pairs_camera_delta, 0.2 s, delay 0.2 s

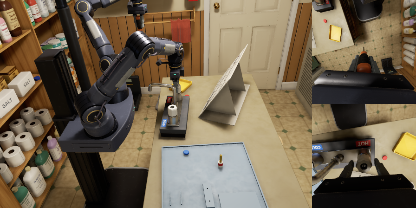R 112 -92 1397, 10 82 57, 16 -57 80, 62. L -100 -482 1572, 10 82 56, -90 -17 40, 29. Base. Camera 867, -10 -82 -57

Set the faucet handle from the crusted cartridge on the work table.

R: position x=-1 y=+0 z=+0 rotation rx=-0.1 ry=+0.0 rz=+0.1 grip=-27 | L: position x=+0 y=+0 z=+0 grip=-29 | base forward=+0 left=+0 turn_left=+0.0
